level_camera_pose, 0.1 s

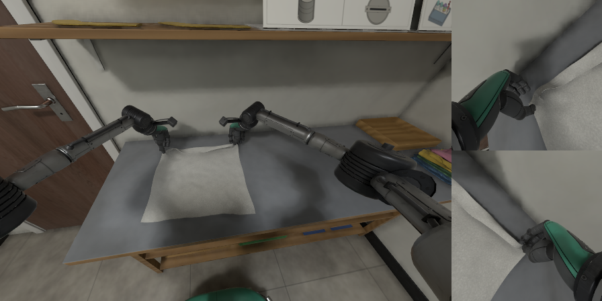R 55 452 540, 2 100 -8, -32 8 94, 0, tips 17 49 120, 29 54 125, 4 53 124, -13 49 121, -27 51 109. L -261 451 503, 0 100 -9, 3 -9 -100, 33, tips 15 -23 124, 21 -71 125, 4 -71 125, -13 -72 122, -28 -73 109. Base. Head -9 34. Camera 1281, 1 68 73, 100 -2 0
R514613385502600492468508594000t500500500i500500500m500500500r500500500l500500500 L435613376500600491503491400033t500500500i500500500m500500500r500500500l500500500 B500500500 E500500

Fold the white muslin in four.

Rt502522487i491484492m500492496 L434610377500600492507492401033i500499500 E499500
